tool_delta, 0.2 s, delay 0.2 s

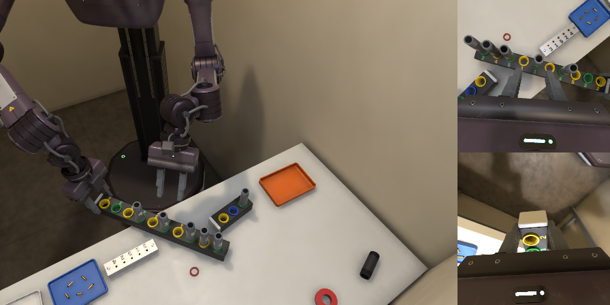R -300 789 459, 22 97 -8, 34 0 94, 45. L -98 676 423, -8 84 -53, -99 1 17, 40. Camera 820, 5 77 64, 100 -7 0

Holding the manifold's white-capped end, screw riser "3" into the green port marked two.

R500500500500500500490 L496510507499505500500
